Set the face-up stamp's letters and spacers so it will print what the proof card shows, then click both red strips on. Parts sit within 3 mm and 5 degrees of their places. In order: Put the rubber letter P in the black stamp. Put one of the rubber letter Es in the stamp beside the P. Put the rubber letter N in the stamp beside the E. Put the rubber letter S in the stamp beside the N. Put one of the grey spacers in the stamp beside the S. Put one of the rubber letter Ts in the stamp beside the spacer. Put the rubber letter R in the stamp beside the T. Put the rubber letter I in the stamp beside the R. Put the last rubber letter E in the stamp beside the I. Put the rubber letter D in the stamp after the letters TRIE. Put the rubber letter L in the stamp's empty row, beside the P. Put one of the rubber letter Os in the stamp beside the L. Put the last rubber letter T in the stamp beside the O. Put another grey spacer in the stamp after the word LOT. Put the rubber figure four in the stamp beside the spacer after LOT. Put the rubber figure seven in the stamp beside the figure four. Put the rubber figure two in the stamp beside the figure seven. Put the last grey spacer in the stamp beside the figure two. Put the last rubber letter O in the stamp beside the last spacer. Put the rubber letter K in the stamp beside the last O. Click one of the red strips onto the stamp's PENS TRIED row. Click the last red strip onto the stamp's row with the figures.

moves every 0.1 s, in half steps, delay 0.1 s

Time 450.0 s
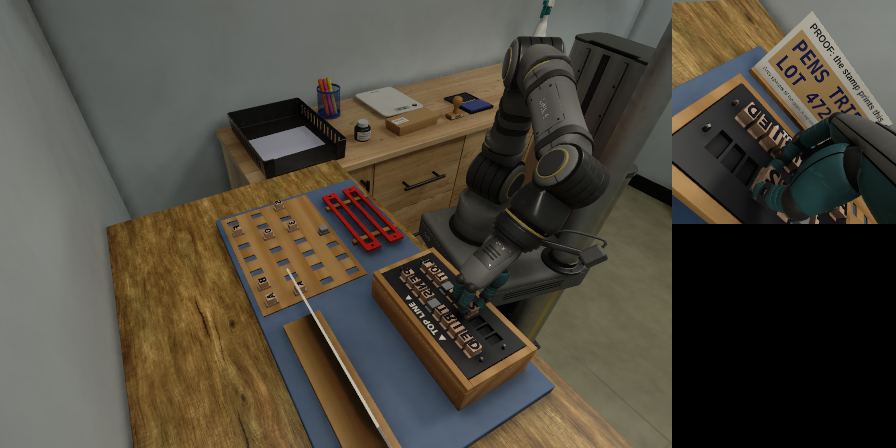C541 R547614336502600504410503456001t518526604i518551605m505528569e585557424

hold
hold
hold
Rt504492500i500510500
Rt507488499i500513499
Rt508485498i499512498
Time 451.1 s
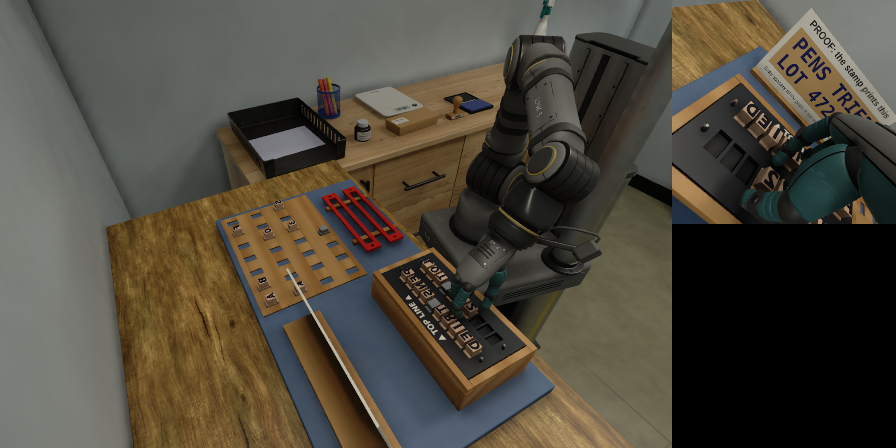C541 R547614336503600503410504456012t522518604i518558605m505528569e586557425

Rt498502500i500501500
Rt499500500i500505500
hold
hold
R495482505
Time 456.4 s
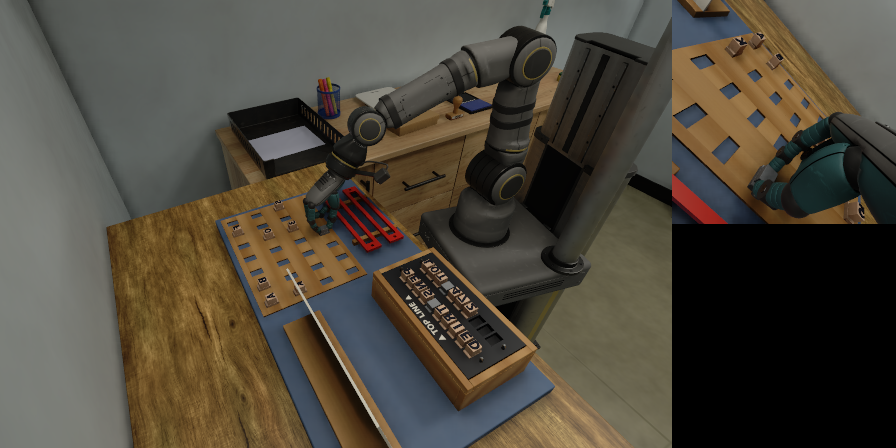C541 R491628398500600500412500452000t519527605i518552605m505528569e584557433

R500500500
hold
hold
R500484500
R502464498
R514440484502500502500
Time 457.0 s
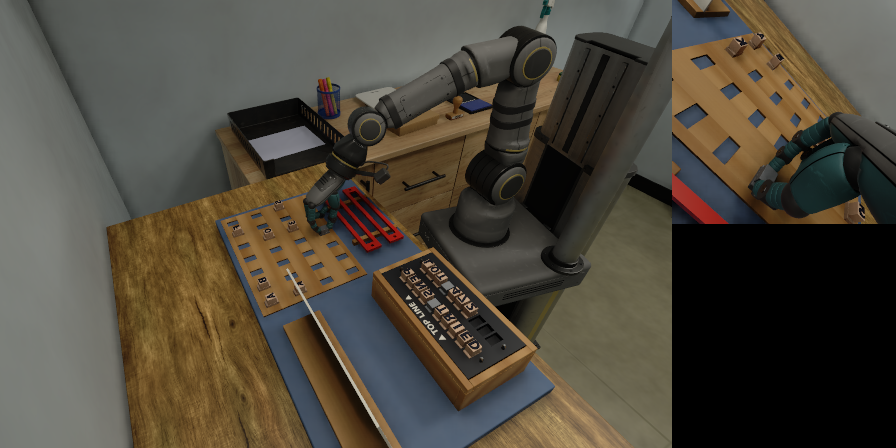C541 R491628397500600500412500452000t519527604i518552605m505528569e584557433

R529426467503502504500
R551428439
R571440420503502504500
R585452406503500504500
R590458401503500506500
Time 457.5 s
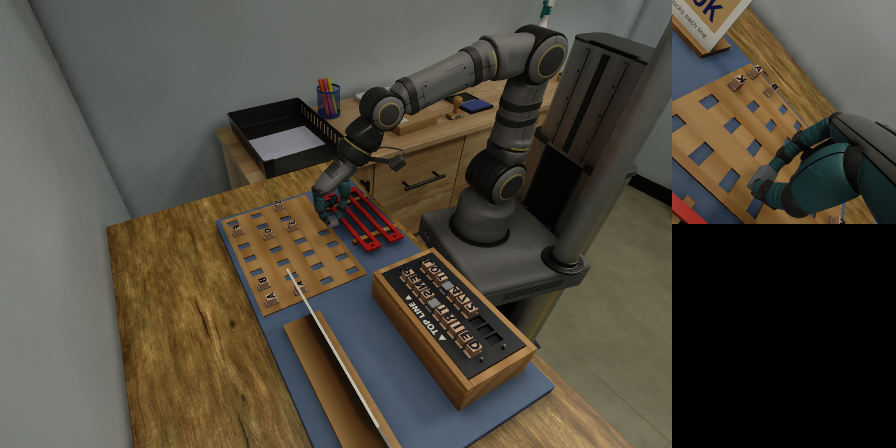C541 R499615388498600501412499453000t520527604i518552605m505528569e592557436

R592460399503502506500
R591460397503502506500
R591462397503502504500
R591464397503500504500
R593474396503500504500
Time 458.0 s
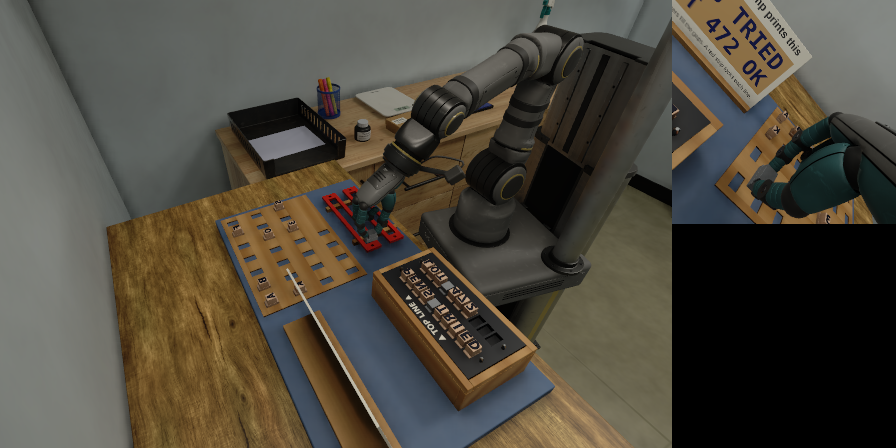C541 R516607369494600504412496453000t520527604i518552605m505528569e598557435

R593486394503502506500
R593494394503502506500
R595498394
R595498394503500504500
R593500396503500504500
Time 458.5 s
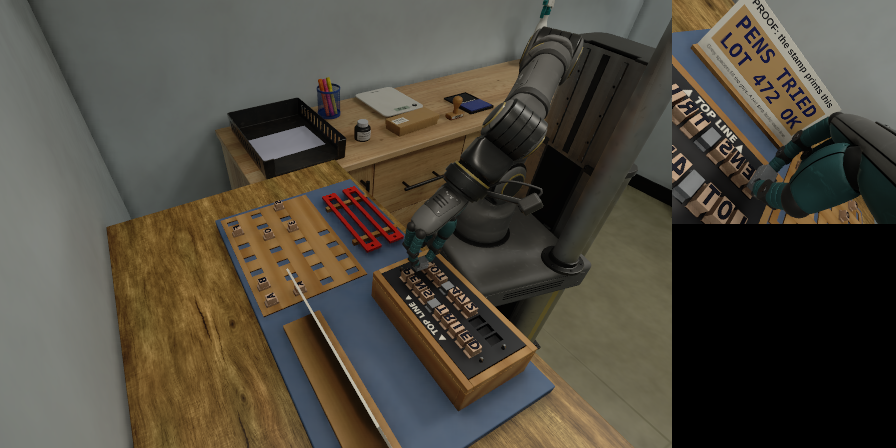C541 R535605348490599506411494454000t520527604i518552605m505528569e593557430

R585506406503502506500
R571514420
R546522446501502506500
R526530472
R509528491503500504500
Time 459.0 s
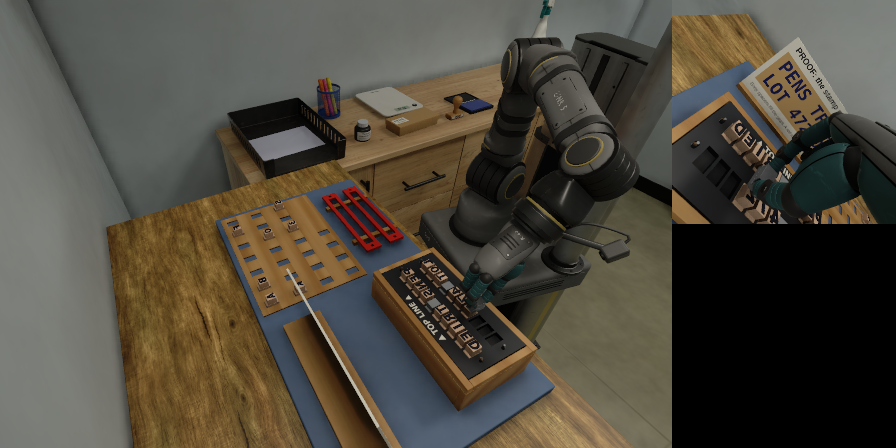C541 R549607332487599508411492455000t520527604i518552605m505528569e582558421

R502520500
R498510502
R498504502
hold
hold
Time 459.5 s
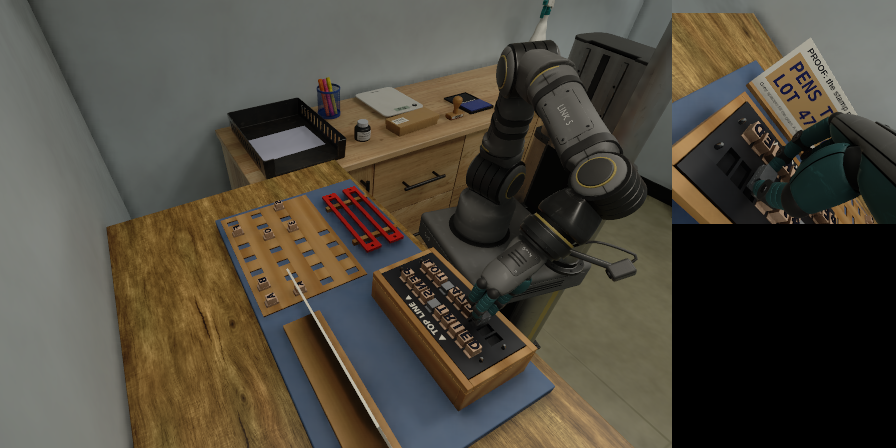C541 R550610331486599509411491454000t520527604i518552605m505528569e581558420

hold
R497500505502496498500
R495502507503490495500
R495506507
R495508505
R496510503
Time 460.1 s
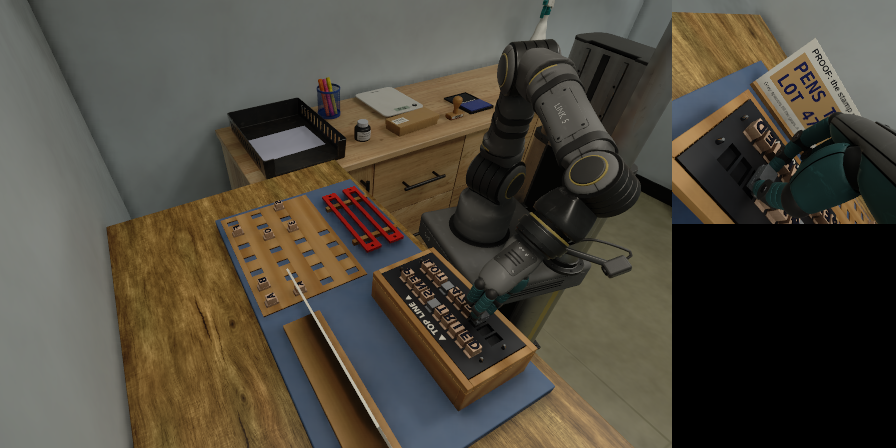C541 R550611332487599510413494451000t520527604i518552605m505528569e582558421

R498508502
R500504500
R502502500500500498500
R500502500495500493500
R496504503490500485500
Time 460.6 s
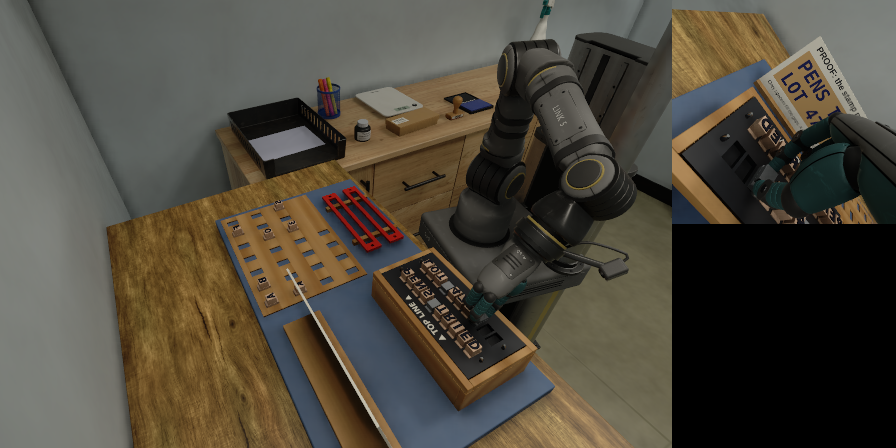C541 R550612332488599510413495450000t519527604i518552605m505528569e582558421

R493508505484500478500
R491510507484500476500
R491508505
hold
R496502503497500496500
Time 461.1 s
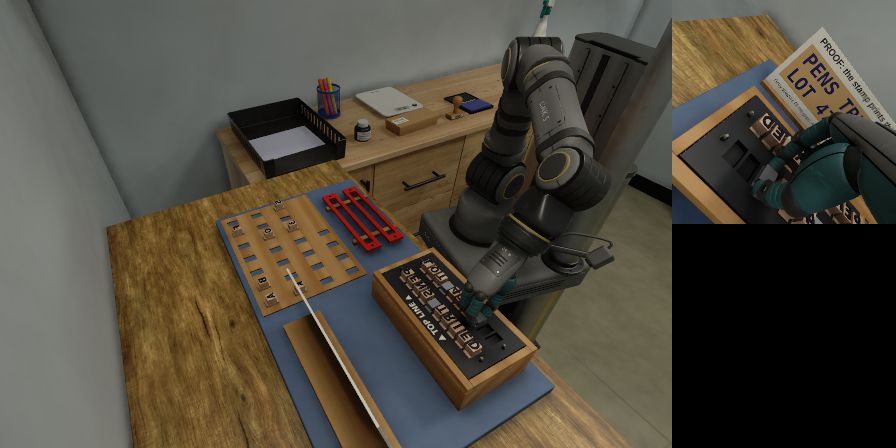C541 R549614333500600502413501451000t519527604i518552605m505528569e585557424

hold
hold
hold
Rt502493500i500506500
Rt504487499i500511499
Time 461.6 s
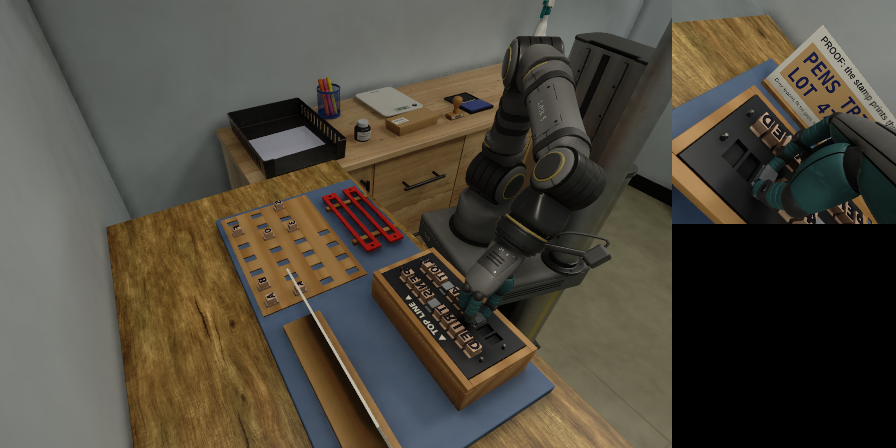C541 R549614333501600501413501451001t520526604i518553605m505528569e585557424

Rt505483498i500513499
Rt501492500i500506500
Rt498501501i500499501
Rt496506501i499494502
Ri499490501
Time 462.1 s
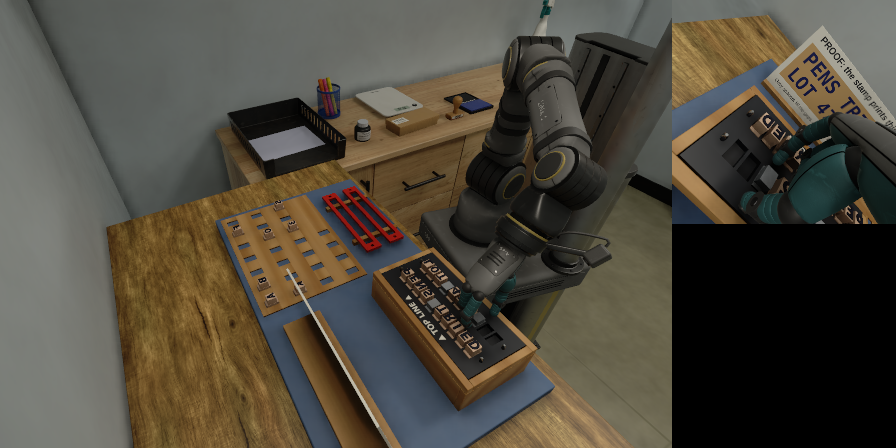C541 R549614333501600501413501451015t521516605i518560605m505528569e585557424

Rt498504500i499495500
Rt499502500i500500499
hold
Ri500503500
hold
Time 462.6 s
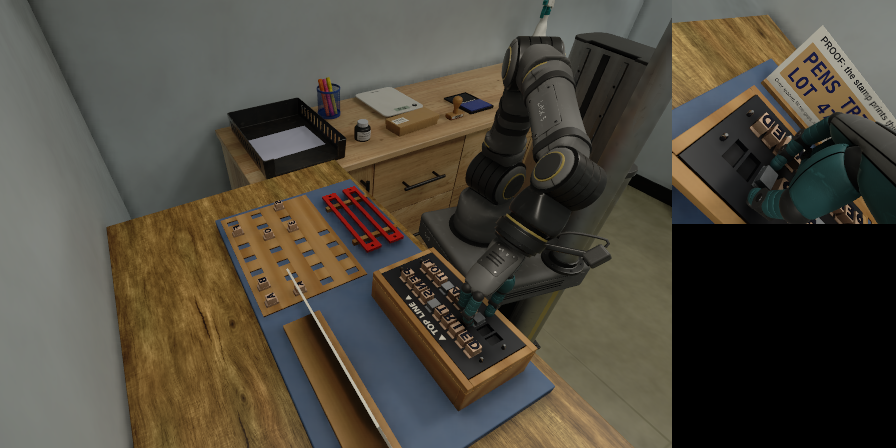C541 R549614333501600501413501451010t520520604i518557605m505528569e585557424

hold
R496480503
R489466508
R460460528
R427470552
R398482573
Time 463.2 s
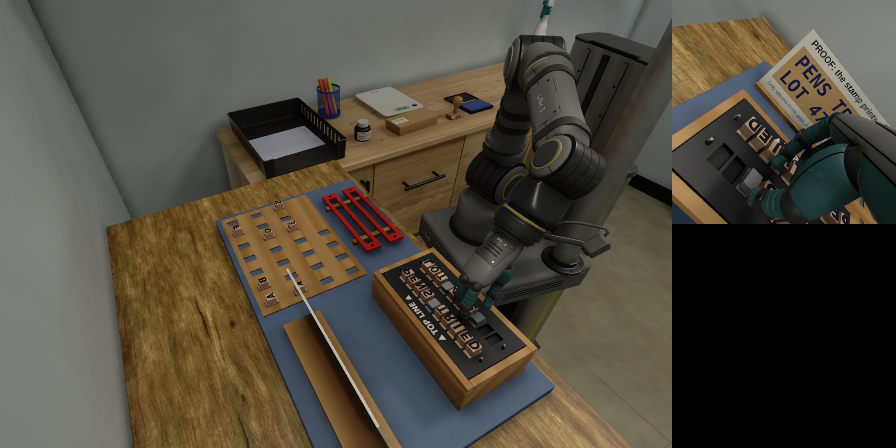C541 R546610334501600501413501451010t520520604i517557605m505528569e586557425

R382490585
R374496590498502500500
R373498593
R371502593
R371506593
